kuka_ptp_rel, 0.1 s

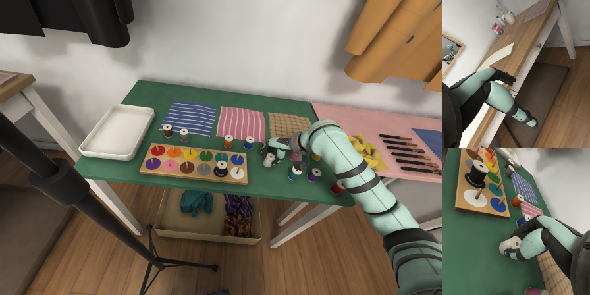R joints 20 55 9 117 86 -91 29, 508 -348 34, 0 0 -100, 93 38 0, 22, tips 13 21 104, 18 54 105, 3 56 105. L joints 68 131 -66 123 90 -61 93, 432 528 167, 0 0 -100, -71 -70 0, 81, tips 13 10 103, 18 -89 104, 3 -89 105. Torso joints 112. Base. Head -20 32. Camera 240 -30 486, 59 -29 -75, -32 -94 11

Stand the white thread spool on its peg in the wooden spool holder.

R: PTP_REL {A1 0.56, A2 0.79, A3 0.01, A4 0.10, A5 0.83, A6 -0.42, A7 0.76}
R: GRIP(7.1)
